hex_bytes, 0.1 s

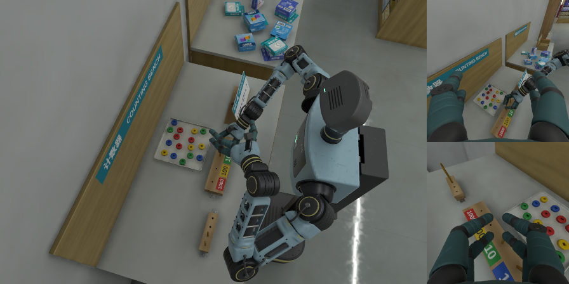R 77 1245 621, -59 61 -52, -66 0 75, 14, tips 19 -15 132, 19 15 131, -19 15 131, -19 -15 131. L 85 824 466, -31 33 89, 95 7 30, 112, tips 19 66 131, 19 -66 131, -19 -66 131, -19 66 131. Base. Camera 1399, 3 89 46, 100 -3 0

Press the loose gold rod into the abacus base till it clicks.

7D37F8824800800800E0A8008008008008008008008008008008008007FF7FE7FD800800800000800800800800800800800800800800800800800800800
